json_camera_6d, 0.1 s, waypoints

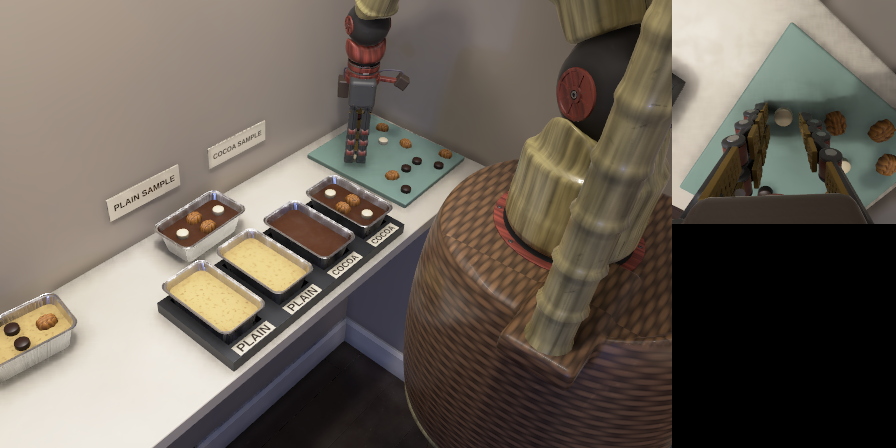R 41 -163 1381, -7 76 64, -1 -64 77, 34. Base. Camera 796, 7 -77 -64
{"arm": {"position": [0.041, -0.163, 1.381], "rotation": [-0.998, -0.046, -0.053, -0.011, -0.644, 0.765], "gripper": 0.034}, "base": [0.000, 0.000, 0.000]}

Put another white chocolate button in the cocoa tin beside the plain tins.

{"arm": {"position": [0.040, -0.158, 1.386], "rotation": [-0.997, -0.044, -0.057, -0.015, -0.645, 0.764], "gripper": 0.034}, "base": [0.000, 0.000, 0.000]}
